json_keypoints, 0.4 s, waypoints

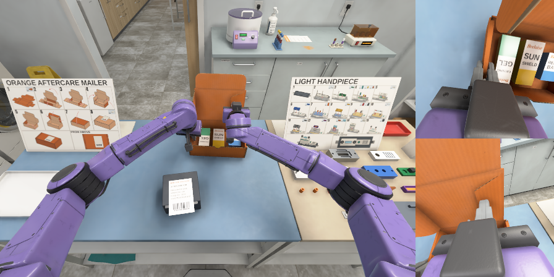R 722 -108 153, 94 -6 -34, -6 -100 0, 0. L 641 69 56, 37 -3 -93, -9 -100 0, 13. Base. Head 0 49. Camera 127 1 628, 66 0 -75, 0 -100 0
{"right": {"points": [609.2, -101.0, 193.9, 722.6, -97.6, 153.4, 721.4, -117.6, 153.4]}, "left": {"points": [596.8, 73.4, 167.6, 639.6, 52.9, 56.1, 642.7, 85.7, 56.2]}, "base": [0.0, 0.0, 0.000], "head": [0.001, 0.849]}

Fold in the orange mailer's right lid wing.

{"right": {"points": [614.8, -100.8, 192.1, 728.2, -97.3, 151.5, 727.0, -117.7, 151.5]}, "left": {"points": [597.1, 73.1, 161.5, 640.1, 55.2, 50.1, 642.7, 82.1, 50.1]}}
